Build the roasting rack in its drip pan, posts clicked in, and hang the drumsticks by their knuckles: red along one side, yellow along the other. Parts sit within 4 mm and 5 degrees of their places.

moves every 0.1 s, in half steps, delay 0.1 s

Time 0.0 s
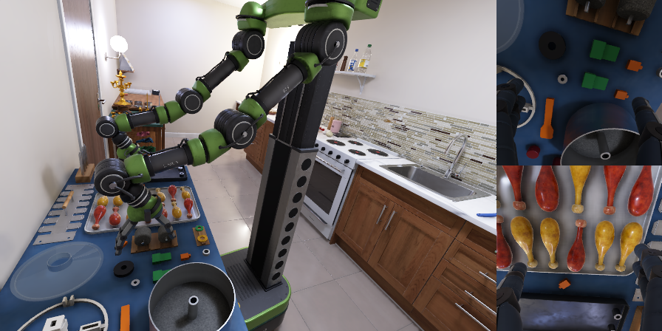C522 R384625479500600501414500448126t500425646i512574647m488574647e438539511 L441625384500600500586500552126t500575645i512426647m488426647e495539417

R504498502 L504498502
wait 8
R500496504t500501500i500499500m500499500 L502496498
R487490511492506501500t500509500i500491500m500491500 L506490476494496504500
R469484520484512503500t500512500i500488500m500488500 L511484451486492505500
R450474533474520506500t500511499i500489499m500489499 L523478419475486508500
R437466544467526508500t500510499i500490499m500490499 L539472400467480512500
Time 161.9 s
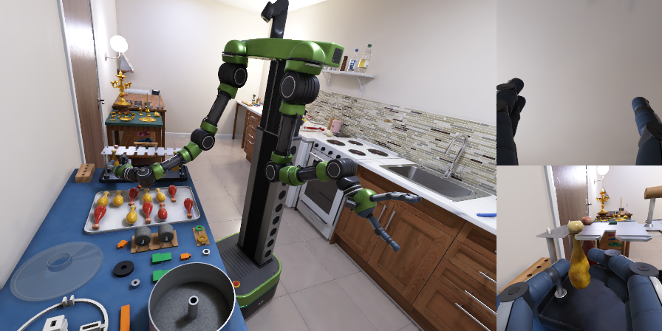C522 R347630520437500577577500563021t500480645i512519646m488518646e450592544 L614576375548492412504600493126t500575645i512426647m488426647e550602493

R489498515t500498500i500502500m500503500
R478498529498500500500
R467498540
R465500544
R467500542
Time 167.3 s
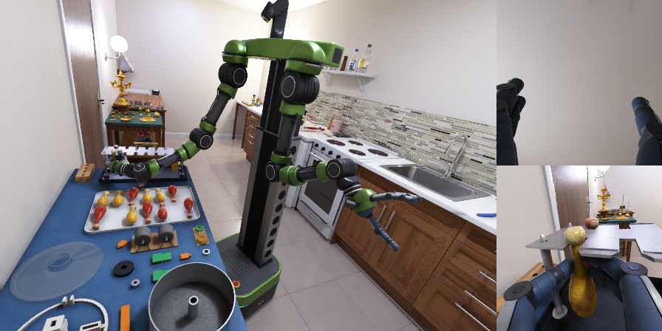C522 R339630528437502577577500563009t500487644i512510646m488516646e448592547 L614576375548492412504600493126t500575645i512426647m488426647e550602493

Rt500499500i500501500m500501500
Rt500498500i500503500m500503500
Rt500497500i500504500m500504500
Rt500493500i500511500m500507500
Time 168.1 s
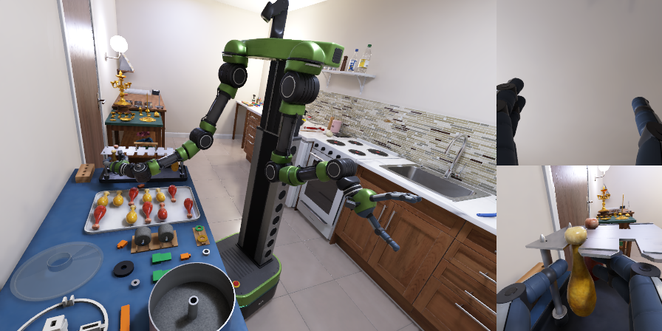C522 R339630528437502577577500563028t500477645i512522647m488523646e448592547 L614576375548492412504600493126t500575645i512426647m488426647e550602493

R509500491
R522498471
R536498448498500500500
R545498431
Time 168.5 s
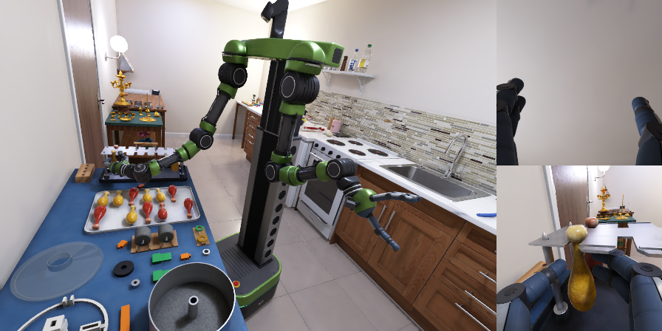C522 R341630525437502577577500564029t500476645i512523647m488523646e448592546 L614576375548492412504600493126t500575645i512426647m488426647e550602493

R555500426488502493500
R565506430477504486500
R570510445465506480500
R571512459460506475500
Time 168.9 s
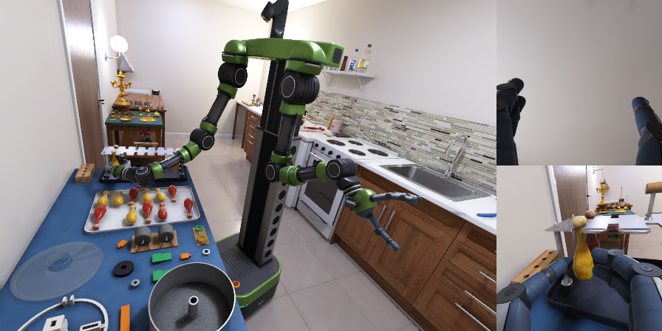C522 R350631514438510578578501563029t500476645i512523647m488523646e450591541 L614576375548492412504600493126t500575645i512426647m488426647e550602493

R568510468456506473500
R568510474454506471500
R568508478454506471500
R567508482456506471500
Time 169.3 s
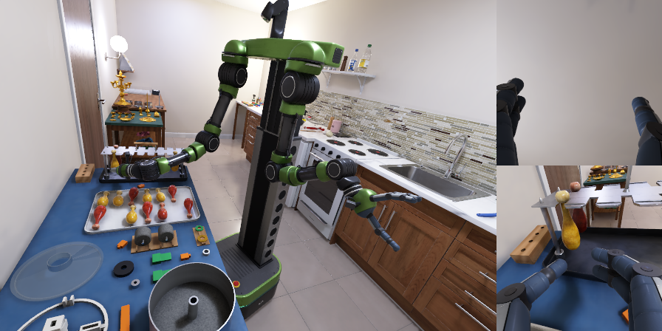C522 R361633508444537574580504559029t500476645i512523647m488523646e457594544 L614576375548492412504600493126t500575645i512426647m488426647e550602493

R565508484456504471500
R565506486456504471500
R563506488454504471500
R563504490456506471500
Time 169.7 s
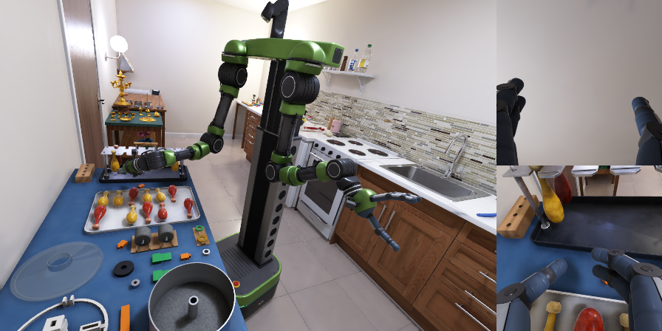C522 R372636505453562563582505556029t500476645i512523647m488523646e462597550 L614576375548492412504600493126t500575645i512426647m488426647e550602493

R563504492456506471500
R563504492456504471500
R563506492456504471500
R563506492456504471500
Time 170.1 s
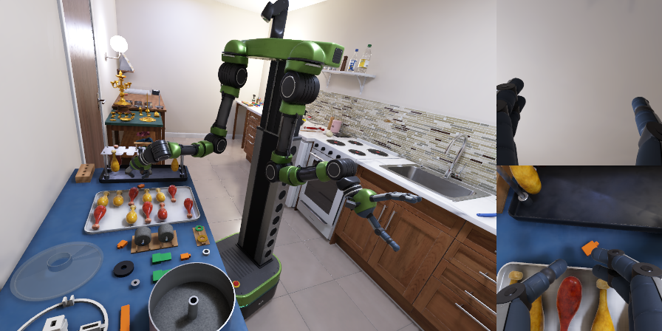C522 R382637503466582546585506553029t500476645i512523647m488523646e466599555 L614576375548492412504600493126t500575645i512426647m488426647e550602493

R563506494456504471500
R565506494456504469500
R565506494456504469500
R565510494456504469500
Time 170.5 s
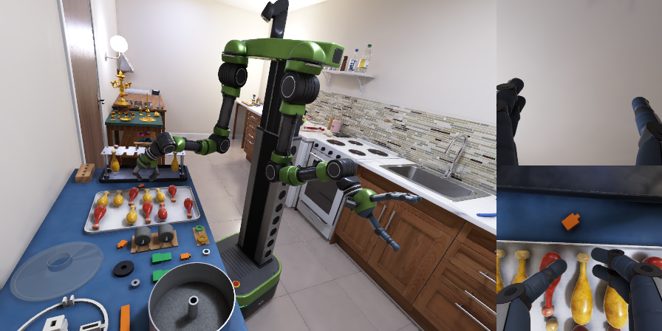C522 R392639501481595525587504550029t500476645i512523647m488523646e470601562 L614576375548492412504600493126t500575645i512426647m488426647e550602493

R562512496456504471500
R558512496458504473500
R550512497466504476500
R542512497471504480500
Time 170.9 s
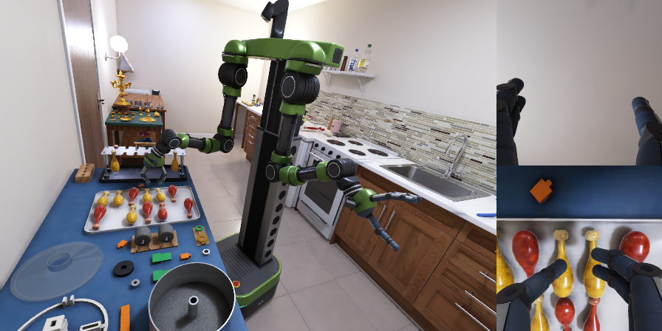C522 R402641500497600502588502547029t500476645i512523647m488523646e476601569 L614576375548492412504600493126t500575645i512426647m488426647e550602493

R530508498481502487500
hold
hold
R502500502
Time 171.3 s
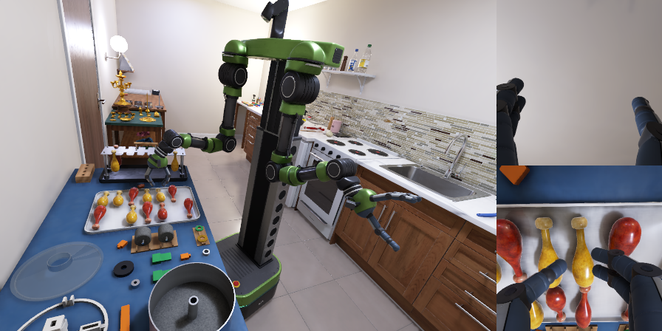C522 R407642499504600491589500546029t500476645i512523647m488523646e479602573 L614576375548492412504600493126t500575645i512426647m488426647e550602493

hold
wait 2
R502516504
R504532506498498500500t500506498i500495499m500496499
R505548508t500502500i500498500m500498500
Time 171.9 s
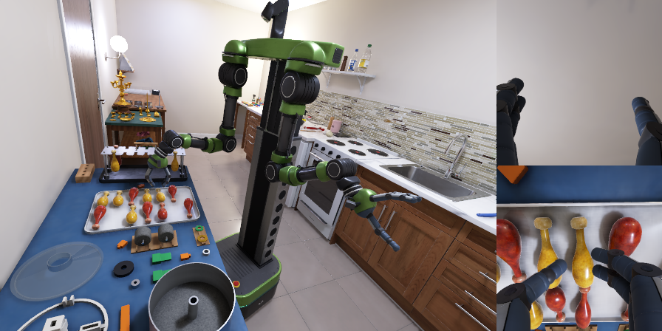C522 R407643499504599491589500546029t500476645i512523647m488523646e479602573 L614576375548492412504600493126t500575645i512426647m488426647e550602493

R506554506t500508498i500493499m500494499
R506552504500498500500t500498501i500500501m500501501
R504544502m500501501
R502528500i500503500
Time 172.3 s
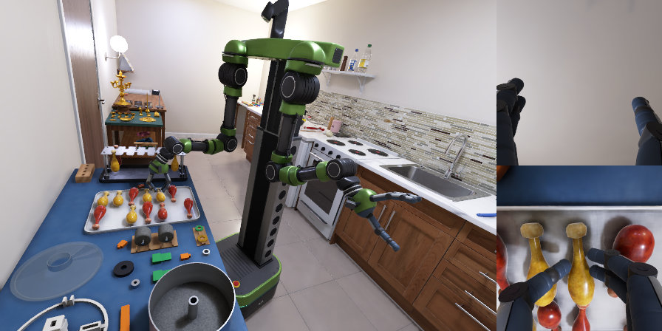C522 R408652500505599490588500547021t500481645i512519647m488520646e481602575 L614576375548492412504600493126t500575645i512426647m488426647e550602493

Ri500502500
hold
R502502502
hold
hold
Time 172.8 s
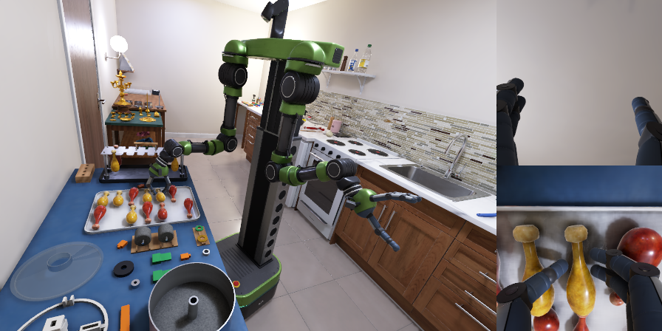C522 R408654499505599491588500548026t500478645i512521647m488521647e481602575 L614576375548492412504600493126t500575645i512426647m488426647e550602493

Rt500505500i500495500m500494500
R500498502
Rt500505500i500495500m500494500
Rt500502500i500495500m500497500
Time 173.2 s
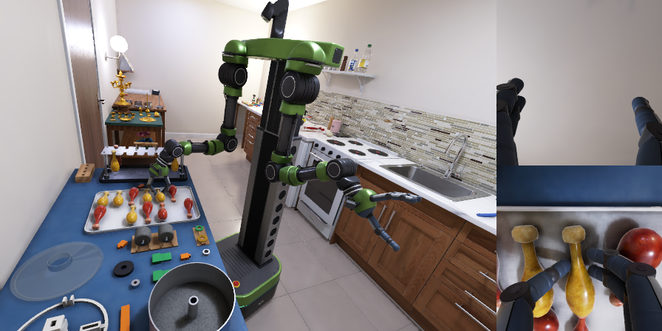C522 R408655499505599491588500548018t500481645i512517647m488517647e481602575 L614576375548492412504600493126t500575645i512426647m488426647e550602493

Rt500499500i500495500m500499499
Rt500499500i500495500
Ri500495500
Ri500495500
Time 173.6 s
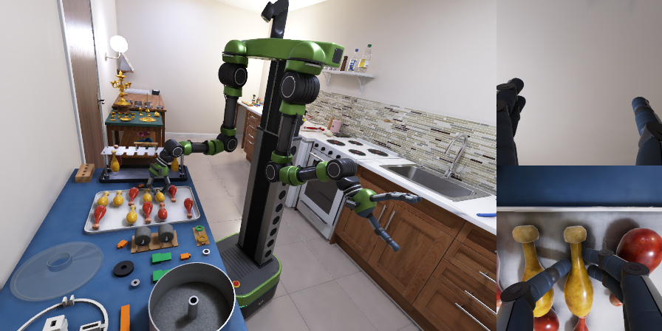C522 R408654499505599491588500548016t500481646i512512647m488516647e481602575 L614576375548492412504600493126t500575645i512426647m488426647e550602493

Ri500494500
Rt500506498i500496498m500497499
Rt500514495i500492496m500491497
Rt500519492i500488494m500487495
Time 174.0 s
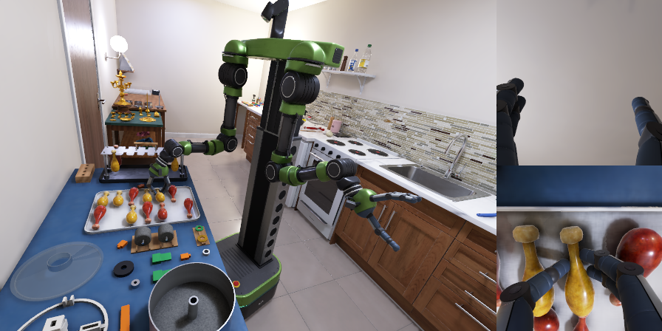C522 R408654499505599491588500548013t500482645i512508647m488515646e481602575 L614576375548492412504600493126t500575645i512426647m488426647e550602493

Ri500488494m500487495
Ri500487494m500486495
hold
hold
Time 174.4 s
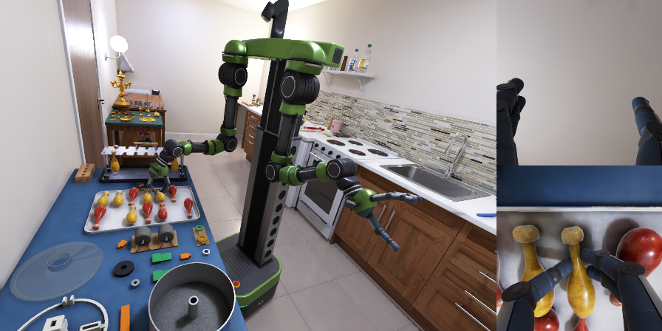C522 R408654499505599491588500548010t500484644i512508646m488514646e481602575 L614576375548492412504600493126t500575645i512426647m488426647e550602493

R502472502i500487494
R498444502502500500500
R486420505510500507500
R471412510521500513500i500486493
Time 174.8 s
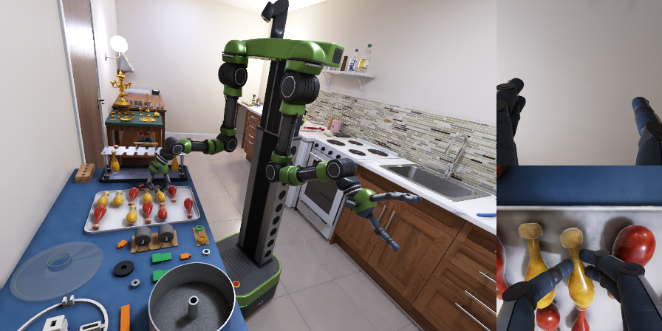C522 R408650499504600491588500548004t500488643i512507646m488511645e481602575 L614576375548492412504600493126t500575645i512426647m488426647e550602493

R457424515533502520500t500510496i500490496m500492497
R447438516539502523500t500511495i500489495m500493497
R451456515537504522500t500494505i500503503m500504504
Rt500494505m500504504
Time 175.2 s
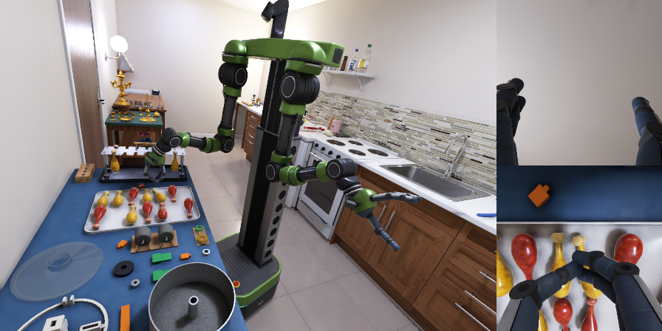C522 R401638502494600508588501547000t500496640i512501644m488503642e476601570 L614576375548492412504600493126t500575645i512426647m488426647e550602493

Rt500496504m500502503
Rt500500502m500498501
Rt500503501i500501501
R500498502t500504500
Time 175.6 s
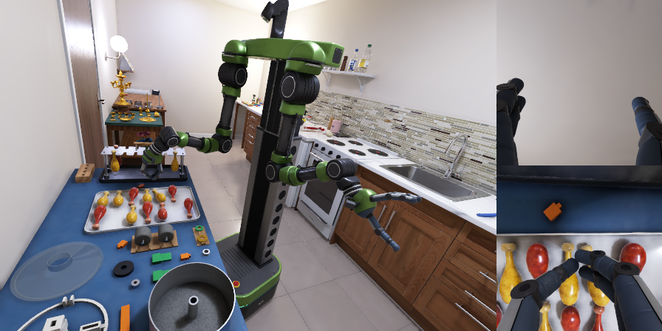C522 R398636503489598516589502546000t500491645i512503646m488505646e473601567 L614576375547492412504600493126t500575645i512426647m488426647e550602493

R502500500498500500500t500501499i500499500m500500499
R508506499490496499500t500495500i500504500m500505500
R516512495482492499500t500488500i500512500m500512501
R527520492472488498500t500486500i500516500m500515501
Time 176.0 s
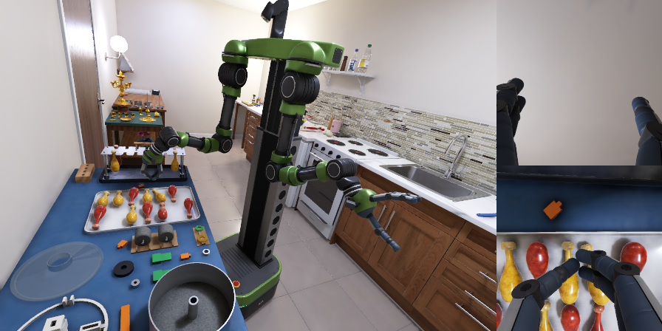C522 R398636502489599513588503547000t500490645i512506647m488507646e474601567 L614576375548492412504600493126t500575645i512426647m488426647e550602493

R533524488464486498500t500490500i500513500m500512500
R533524488462486497500m500507500
R531522488464488498500
R527520490470490498500
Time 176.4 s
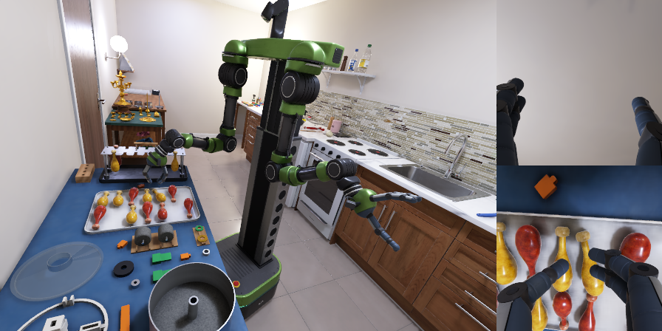C522 R403640500490599495585511552024t500479645i512520647m488520647e480602574 L614576375548492412504600493126t500575645i512426647m488426647e550602493

R520514493478492499500
R512508497486496499500
hold
hold
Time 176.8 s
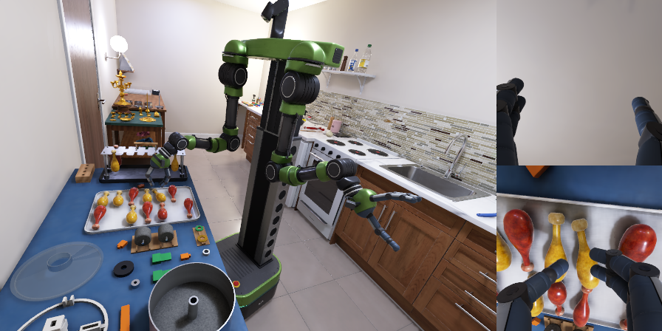C522 R406642498492598483583517554025t500478645i512521647m488521647e484601579 L614576375548492412504600493126t500575645i512426647m488426647e550602493

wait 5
R500500502
hold
hold
R502516504
R504532504
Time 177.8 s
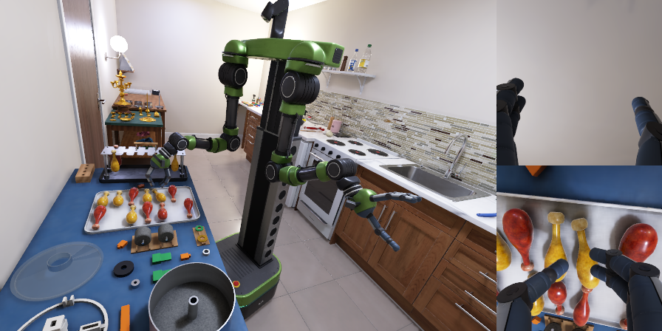C522 R406643498492598482583517554025t500478645i512521647m488521647e485601579 L614576375548492412504600493126t500575645i512426647m488426647e550602493

R506550504
R504554502
R502552500
R500542498
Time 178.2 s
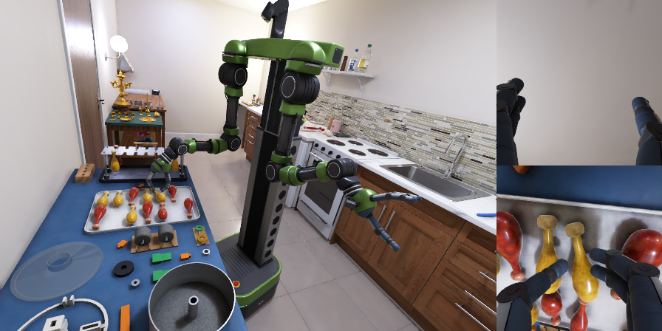C522 R407650498492598482583517554025t500478645i512521647m488521647e486601580 L614576375548492412504600493126t500575645i512426647m488426647e550602493

R498528498
R498514498498500502500
R500504500
hold
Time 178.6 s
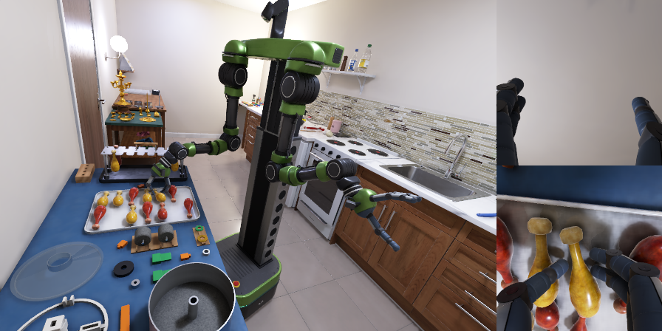C522 R406655498492598482583517554025t500478645i512521647m488521647e485601580 L614576375548492412504600493126t500575645i512426647m488426647e550602493

hold
Rt500504500i500496500m500496500
Rt500505500i500495500m500495500
Rt500505500i500495500m500495500
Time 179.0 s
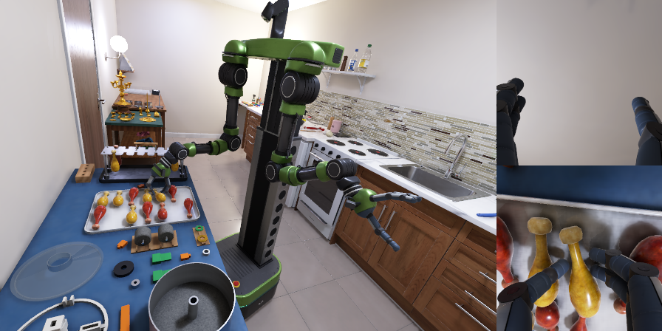C522 R406655498491598481582518554022t500480645i512519647m488519647e486601580 L614576375548492412504600493126t500575645i512426647m488426647e550602493

Rt500505500i500495500m500499500
Rt500499500i500495500
Ri500495500
Ri500495500
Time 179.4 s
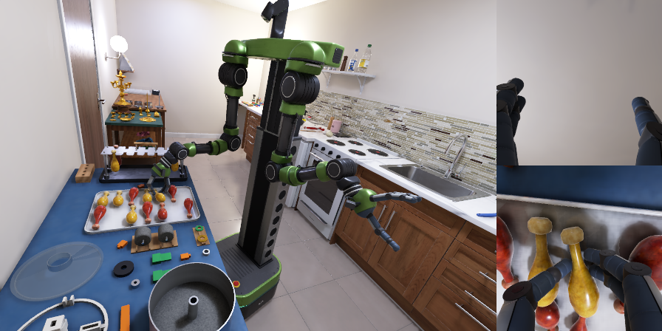C522 R406655498491598481582518554016t500482646i512513647m488519647e486601580 L614576375548492412504600493126t500575645i512426647m488426647e550602493

Ri500495500
Ri500495500
Ri500494500
Rt500509497i500494497m500493498
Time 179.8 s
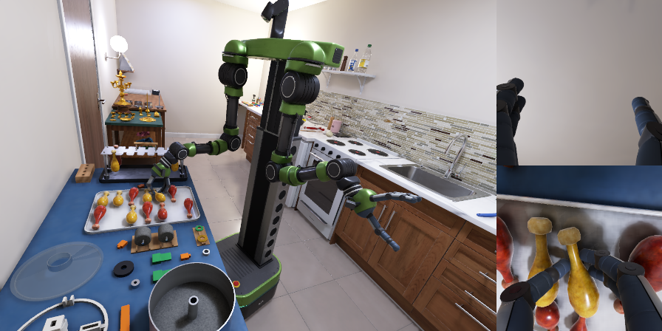C522 R406655498491598481582518554015t500481646i512508647m488518647e486601580 L614576375548492412504600493126t500575645i512426647m488426647e550602493

Rt500518493i500489494m500486495
Rt500518492
Rt500517493i500488494m500486495
Ri500487494
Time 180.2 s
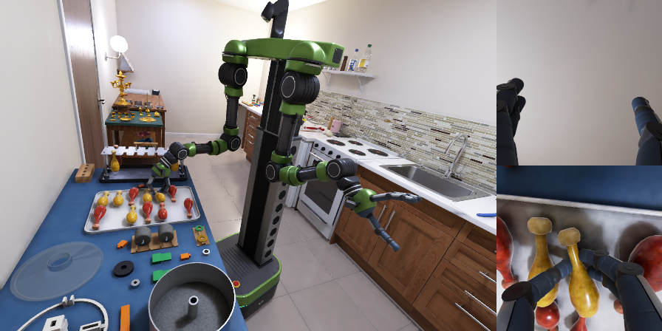C522 R406655498491598481582518554010t500484644i512507646m488516646e486601580 L614576375548492412504600493126t500575645i512426647m488426647e550602493

Ri500486493
Rt500516493m500486494
Rt500517493m500485494
Ri500485493
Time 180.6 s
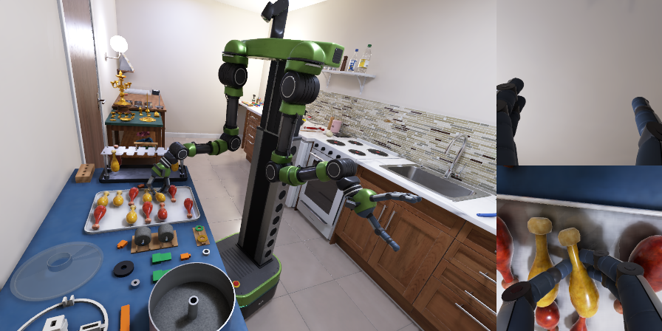C522 R406655498491598481582518554009t500484644i512507646m488515646e485601580 L614576375548492412504600493126t500575645i512426647m488426647e550602493

R500484502t500518492
R500458502m500484494
R494430504506500502500t500519491i500484492
R484414507517502509500m500484493
